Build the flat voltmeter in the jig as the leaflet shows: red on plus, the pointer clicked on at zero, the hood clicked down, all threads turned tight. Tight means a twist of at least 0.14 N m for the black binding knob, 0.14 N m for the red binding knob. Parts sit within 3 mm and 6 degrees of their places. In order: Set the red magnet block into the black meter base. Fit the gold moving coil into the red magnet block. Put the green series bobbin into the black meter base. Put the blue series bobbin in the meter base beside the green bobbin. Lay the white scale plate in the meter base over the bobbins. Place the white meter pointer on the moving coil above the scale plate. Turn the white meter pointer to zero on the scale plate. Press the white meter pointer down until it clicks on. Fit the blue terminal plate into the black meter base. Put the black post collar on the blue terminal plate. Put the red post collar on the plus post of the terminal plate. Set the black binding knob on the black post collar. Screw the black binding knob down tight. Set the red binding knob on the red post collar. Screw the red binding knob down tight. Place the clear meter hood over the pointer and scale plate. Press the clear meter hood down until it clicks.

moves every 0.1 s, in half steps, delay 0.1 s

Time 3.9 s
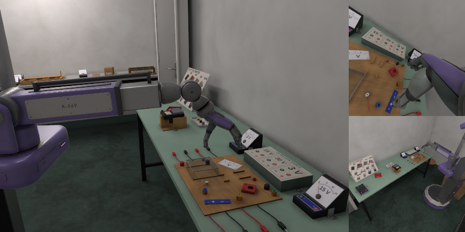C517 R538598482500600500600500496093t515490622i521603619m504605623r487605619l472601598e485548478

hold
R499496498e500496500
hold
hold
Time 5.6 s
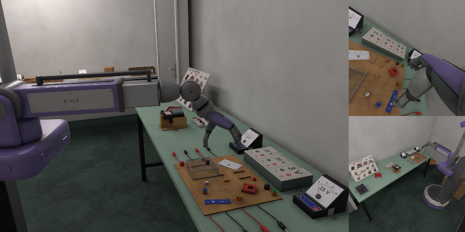C517 R538598482500600500600500496093t515490622i521603619m504605623r487605619l472601598e485548478

R489498461 B504509507
R488498459500504500500 B505510508
R488498455 B505511509
R488498453500504500500 B505511509
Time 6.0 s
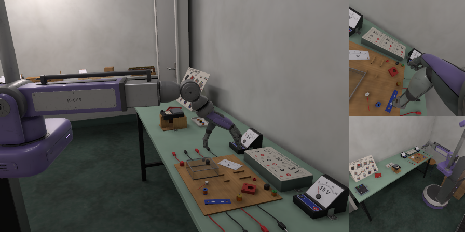C517 R538598482500600500600500496093t515490622i521603619m504605623r487605619l472601598e485548479

R486498449 B505512510
R485498447500504500500 B506513510
R486498445500504500500 B506513510
R485498443500506500500 B507514511
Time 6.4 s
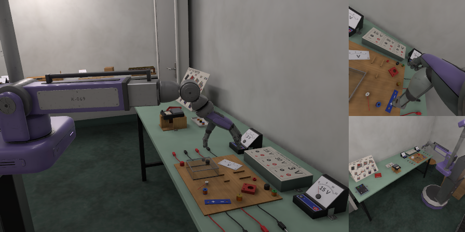C517 R538598482500600500600500496093t515490622i521603619m504605623r487605619l472601598e485548480

R485498441 B507515511
R485498441498504501500 B507515512
R484498439498506501500 B506515512
R482498436499506498500 B507515512
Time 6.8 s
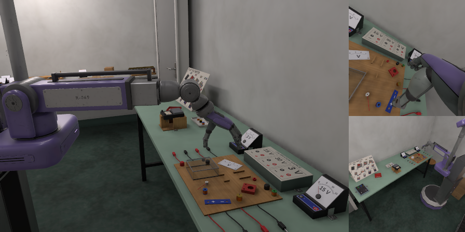C517 R538598482499600500600501496093t515490622i521603619m504605623r487605619l472601598e485548481

R482498436499506498500 B507516512
R484498435500504500500 B508516513
R483498433500506500500 B507516513
R483498433500506500500 B507516513
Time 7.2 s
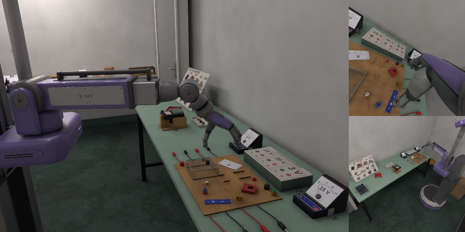C517 R538598482500600501600500496093t515490622i521603619m504605623r487605619l472601598e485548482

R483498433498506501500 B507517513
R481498434498504501500 B508517513
R484500435500504500500 B508517513
R484500435500506500500 B507516512
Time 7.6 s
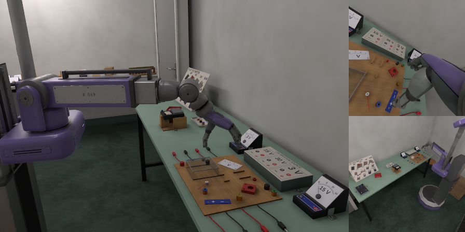C517 R538598482500600500600500496093t515490622i521603619m504605623r487605619l472601598e485548484

R483498433500506500500 B507516513
R482498436498506501500 B507516513
R483498438498506501500 B507515512
R484498439 B507515511
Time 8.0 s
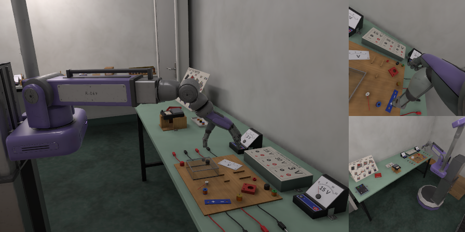C517 R538598482500600500600500495093t515490622i521603619m504605623r487605619l472601598e485548486

R485498441500504500500 B507515512
R485498443500504500500 B507515512
R485498443500506500500 B506514511
R486500445 B506513510
